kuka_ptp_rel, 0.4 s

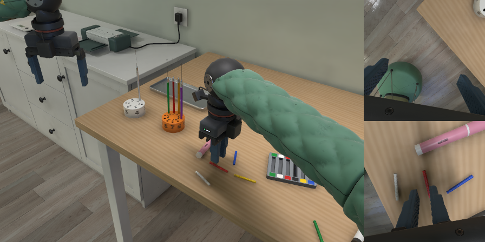R joints -48 98 51 116 95 -89 -24, 616 -548 847, 0 0 -100, 83 -56 0, 18. L joints 102 15 -84 96 -78 98 -98, 705 -137 990, 0 0 -100, 0 -100 0, 110. Torso joints 462. Camera 41 -518 1338, 82 9 -56, 10 -99 0

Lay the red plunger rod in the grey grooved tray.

R: PTP_REL {A1 -0.63, A2 0.15, A3 -0.82, A4 -0.34, A5 -0.70, A6 1.20, A7 -0.51}
